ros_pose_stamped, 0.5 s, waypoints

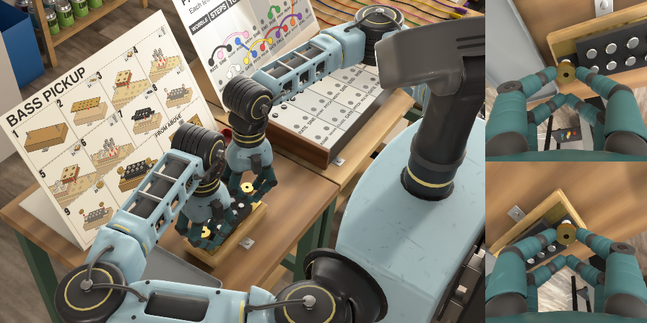R 381 -66 75, -10 7 -99, -58 -81 0, 19, tips 18 -18 131, 19 18 131, -19 5 127, -19 -6 127. L 377 64 75, -8 2 -100, -28 -96 0, 19, tips 19 17 131, 19 -18 131, -19 -7 127, -19 5 127. Base. Camera -73 584 1016, 40 -55 -73, -80 -60 1
right_pose: {position: {x: 0.3808, y: -0.0663, z: 0.0750}, orientation: {x: -0.951, y: 0.305, z: 0.056, w: 0.018}}
right_gripper: {position: 0.0193}
right_thumb: {thumb_x: 0.0184, thumb_y: -0.0175, thumb_z: 0.1305}
right_index: {index_x: 0.0186, index_y: 0.0180, index_z: 0.1312}
right_middle: {middle_x: -0.0186, middle_y: 0.0054, middle_z: 0.1270}
right_ring: {ring_x: -0.0186, ring_y: -0.0065, ring_z: 0.1267}
left_pose: {position: {x: 0.3774, y: 0.0641, z: 0.0748}, orientation: {x: -0.989, y: 0.142, z: 0.041, w: 0.003}}
left_gripper: {position: 0.0186}
left_thumb: {thumb_x: 0.0187, thumb_y: 0.0173, thumb_z: 0.1307}
left_index: {index_x: 0.0186, index_y: -0.0175, index_z: 0.1310}
left_middle: {middle_x: -0.0186, middle_y: -0.0070, middle_z: 0.1274}
left_ring: {ring_x: -0.0186, ring_y: 0.0049, ring_z: 0.1266}
base: {forward: 0.0000, left: 0.0000, turn_left: 0.000}

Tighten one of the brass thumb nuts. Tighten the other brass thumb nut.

right_pose: {position: {x: 0.4010, y: -0.0607, z: 0.0758}, orientation: {x: -0.563, y: 0.823, z: 0.038, w: 0.055}}
right_gripper: {position: 0.0044}
right_thumb: {thumb_x: 0.0186, thumb_y: -0.0050, thumb_z: 0.1266}
right_index: {index_x: 0.0186, index_y: -0.0030, index_z: 0.1222}
right_middle: {middle_x: -0.0186, middle_y: -0.0011, middle_z: 0.1231}
right_ring: {ring_x: -0.0186, ring_y: 0.0000, ring_z: 0.1239}
left_pose: {position: {x: 0.3950, y: 0.0771, z: 0.0738}, orientation: {x: -0.696, y: 0.718, z: 0.018, w: 0.020}}
left_gripper: {position: 0.0041}
left_thumb: {thumb_x: 0.0185, thumb_y: 0.0056, thumb_z: 0.1258}
left_index: {index_x: 0.0186, index_y: 0.0026, index_z: 0.1227}
left_middle: {middle_x: -0.0186, middle_y: 0.0003, middle_z: 0.1241}
left_ring: {ring_x: -0.0186, ring_y: -0.0024, ring_z: 0.1231}
base: {forward: 0.0000, left: 0.0001, turn_left: 0.000}
